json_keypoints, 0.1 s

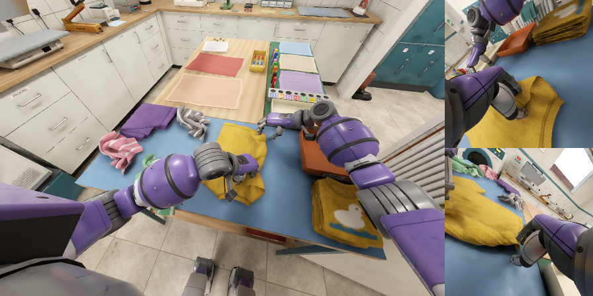R 577 -76 24, 7 23 -97, 29 92 24, 34, tips 15 22 124, 21 71 125, 4 71 125, -13 72 122. L 356 -13 23, 3 -3 -100, -70 72 -4, 40, tips 15 -19 124, 21 -75 126, 4 -75 125, -13 -75 122. Base. Camera 120 16 501, 58 13 -80, 21 -98 0
{"right": {"points": [567.7, -103.6, 140.6, 568.7, -100.7, 17.6, 584.6, -50.7, 30.9], "thumb": [14.8, 22.2, 124.3], "index": [20.9, 71.4, 125.1], "middle": [3.9, 71.2, 125.5], "ring": [-12.8, 72.0, 121.8]}, "left": {"points": [352.1, -9.0, 142.7, 334.8, 8.8, 21.5, 376.8, -34.5, 24.2], "thumb": [14.9, -19.3, 124.3], "index": [20.9, -74.7, 125.8], "middle": [4.0, -74.7, 125.5], "ring": [-12.6, -75.3, 122.0]}, "base": [0.0, 0.0, 0.000]}

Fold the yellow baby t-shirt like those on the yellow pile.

{"right": {"points": [567.4, -102.1, 138.7, 568.4, -99.0, 15.7, 584.3, -49.3, 28.9], "thumb": [14.8, 22.6, 124.7], "index": [20.9, 71.6, 125.2], "middle": [3.9, 71.4, 125.5]}, "left": {"points": [352.0, -9.0, 137.7, 334.4, 8.5, 16.5, 377.2, -34.2, 19.2], "thumb": [15.2, -19.4, 124.3], "index": [21.0, -73.9, 125.9], "middle": [4.1, -74.2, 126.0], "ring": [-12.5, -75.4, 121.9]}}
